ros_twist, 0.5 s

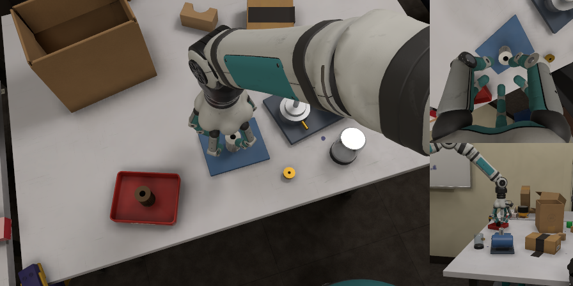R 681 178 108, 0 0 -100, -99 14 0, 53, tips 0 -35 147, 32 -10 147, 20 28 146, -20 28 146, -32 -11 147. Camera 386 280 791, 38 -10 -92, -39 -92 -6

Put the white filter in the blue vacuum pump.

twist: {linear: {x: 0.006, y: -0.030, z: -0.027}, angular: {x: 0.01, y: 0.00, z: -0.06}}
gripper: {position: 0.053}
thumb: {thumb_x: 0.000, thumb_y: 0.000, thumb_z: 0.000}
index: {index_x: 0.000, index_y: 0.000, index_z: 0.000}
middle: {middle_x: 0.000, middle_y: 0.000, middle_z: 0.000}
ring: {ring_x: 0.000, ring_y: 0.000, ring_z: 0.000}
little: {little_x: 0.000, little_y: 0.000, little_z: 0.000}
